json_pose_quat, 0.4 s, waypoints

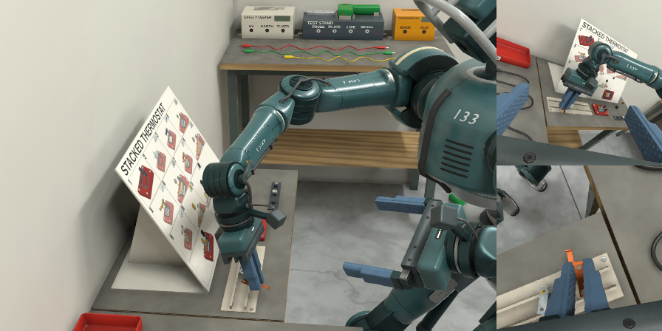R 520 66 45, -21 17 -96, 52 85 4, 10. L 414 292 269, 60 -77 -23, -67 -64 37, 110. Base. Camera 757 943 754, -22 -86 -46, -96 26 -2
{"right": {"position": [0.520, 0.066, 0.045], "rotation": [0.126, -0.266, -0.954, -0.055], "gripper": 0.010}, "left": {"position": [0.414, 0.292, 0.269], "rotation": [0.377, 0.758, -0.199, 0.493], "gripper": 0.110}, "base": [0.000, 0.000, 0.000]}

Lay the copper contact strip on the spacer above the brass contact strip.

{"right": {"position": [0.498, -0.008, 0.052], "rotation": [0.142, -0.464, -0.867, -0.112], "gripper": 0.009}}
